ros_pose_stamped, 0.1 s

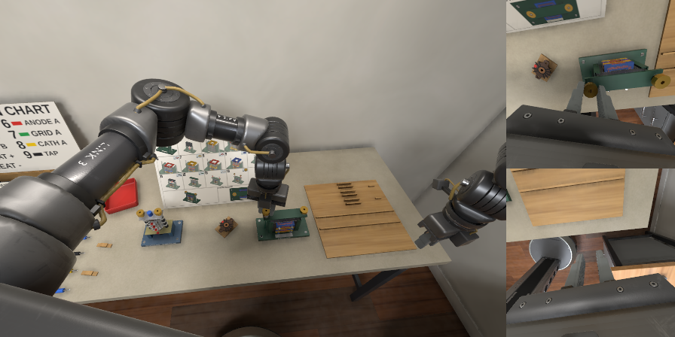R 451 -370 191, 0 0 -100, 41 -91 0, 22. L 499 50 127, -1 0 -100, -6 -100 0, 24. Base. Camera 127 15 738, 65 14 -74, 20 -98 0
right_pose: {position: {x: 0.4506, y: -0.3696, z: 0.1909}, orientation: {x: -0.977, y: -0.212, z: 0.001, w: 0.000}}
right_gripper: {position: 0.0220}
left_pose: {position: {x: 0.4990, y: 0.0497, z: 0.1266}, orientation: {x: 1.000, y: -0.028, z: -0.006, w: 0.000}}
left_gripper: {position: 0.0243}
base: {forward: 0.0000, left: 0.0000, turn_left: 0.000}

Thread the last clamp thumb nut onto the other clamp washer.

right_pose: {position: {x: 0.4507, y: -0.3695, z: 0.1913}, orientation: {x: -0.977, y: -0.212, z: 0.001, w: 0.000}}
left_pose: {position: {x: 0.4987, y: 0.0499, z: 0.1305}, orientation: {x: 1.000, y: -0.027, z: -0.006, w: 0.000}}
left_gripper: {position: 0.0099}
